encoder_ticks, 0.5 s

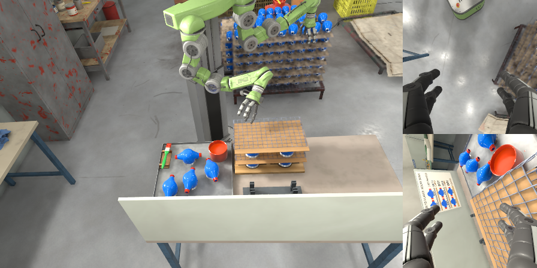R joints -28 -21 68 67 51 157 10, 459 -217 324, 18 -80 -57, -12 56 -82, 112, tips 18 -64 147, 18 64 147, -18 64 147, -18 -64 147. L joints 68 8 86 21 65 -153 -34, 263 645 343, 1 -1 -100, -87 50 -1, 111, tips 18 64 147, 18 -64 146, -18 -64 147, -18 64 147. Torso joints 775. Base. Camera 1197 -1039 1396, -56 39 -73, 67 73 -12
1725,1805,2823,2816,2625,3834,2163,112,18,-64,147,18,64,147,-18,64,147,-18,-64,147,2824,2139,3025,2283,2783,312,1661,111,18,64,147,18,-64,146,-18,-64,147,-18,64,147,775,0,0,2048

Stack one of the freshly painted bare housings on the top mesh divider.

1979,1829,2839,2845,2788,3895,2080,112,18,-64,146,18,64,146,-18,64,146,-18,-64,146,2824,2139,3024,2283,2783,312,1661,112,18,64,147,18,-64,146,-18,-64,147,-18,64,147,775,0,0,2048
